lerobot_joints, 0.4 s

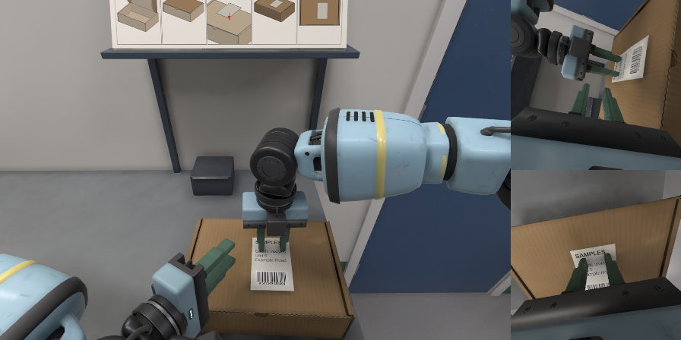R joints 123 15 -106 89 101 -77 70, 498 -34 97, -1 0 -100, 3 -100 0, 31. L joints 114 36 -126 142 -25 -77 25, 435 48 151, 84 -53 -14, -16 1 -99, 25. Torso joints 442. Base. Head 0 36. Camera 180 0 511, 81 0 -59, 0 -100 0
{"right_j1.pos": 122.9, "right_j2.pos": 14.9, "right_j3.pos": -106.2, "right_j4.pos": 89.2, "right_j5.pos": 101.0, "right_j6.pos": -77.0, "right_j7.pos": 69.8, "right_grip.pos": 28, "left_j1.pos": 114.4, "left_j2.pos": 35.9, "left_j3.pos": -126.4, "left_j4.pos": 141.7, "left_j5.pos": -24.8, "left_j6.pos": -76.7, "left_j7.pos": 25.4, "left_grip.pos": 23, "t1.pos": 442.3, "forward.pos": 0.0, "left.pos": 0.0, "turn_left.pos": 0.0, "pan.pos": 0.0, "tilt.pos": 35.9}

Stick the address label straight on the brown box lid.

{"right_j1.pos": 122.5, "right_j2.pos": 14.8, "right_j3.pos": -106.4, "right_j4.pos": 88.8, "right_j5.pos": 100.8, "right_j6.pos": -76.7, "right_j7.pos": 69.5, "right_grip.pos": 28, "left_j1.pos": 117.6, "left_j2.pos": 46.5, "left_j3.pos": -125.7, "left_j4.pos": 138.9, "left_j5.pos": -26.0, "left_j6.pos": -60.9, "left_j7.pos": 26.9, "left_grip.pos": 29, "t1.pos": 441.9, "forward.pos": 0.2, "left.pos": 0.0, "turn_left.pos": 0.0, "pan.pos": 0.0, "tilt.pos": 35.9}
